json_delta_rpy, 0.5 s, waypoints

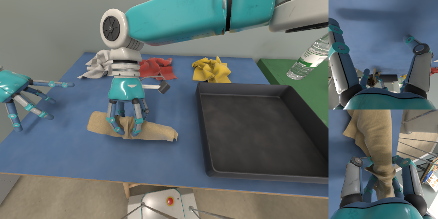R 324 53 63, -57 11 -81, -42 81 41, 34, tips 0 -28 123, 25 0 124, 0 19 123, -20 0 123. L 442 299 46, -10 -45 -89, 83 45 -33, 109, tips 0 62 123, 96 0 108, 0 -61 123, -94 0 111. Base. Head -9 52. Camera 151 -11 344, 61 -9 -79, -15 -99 0

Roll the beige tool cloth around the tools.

{"right": {"position": {"x": 20.3, "y": -2.1, "z": -9.1}, "rotation": {"roll": -0.1, "pitch": 0.0, "yaw": 0.0}, "grip": 0.25, "thumb": {"thumb_x": 0.0, "thumb_y": 2.7, "thumb_z": -0.6}, "index": {"index_x": -3.6, "index_y": 0.0, "index_z": -1.2}, "middle": {"middle_x": 0.0, "middle_y": -1.6, "middle_z": -0.5}, "ring": {"ring_x": 2.0, "ring_y": 0.0, "ring_z": -1.4}}, "left": {"position": {"x": -0.1, "y": 0.0, "z": 0.0}, "thumb": {"thumb_x": 0.0, "thumb_y": 0.2, "thumb_z": 0.0}, "index": {"index_x": -0.4, "index_y": 0.0, "index_z": 0.5}, "middle": {"middle_x": 0.0, "middle_y": -0.4, "middle_z": -0.1}, "ring": {"ring_x": -2.2, "ring_y": 0.0, "ring_z": -2.3}}, "base": {"forward": 0.1, "left": 0.0, "turn_left": 0.0}}
